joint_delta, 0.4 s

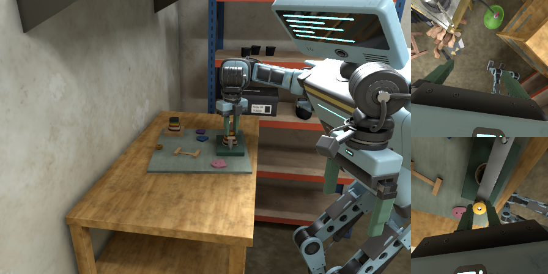R joints 126 61 -85 126 -83 96 -40, 416 -262 108, 0 0 -100, -96 -28 0, 28. L joints 15 116 33 106 118 -95 29, 429 418 243, 0 0 -100, 0 -100 0, 110. Torso joints 333. Base. Camera 786 801 575, -23 -89 -40, -97 25 0

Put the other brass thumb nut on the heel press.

R499502500501500500509517 B500500500
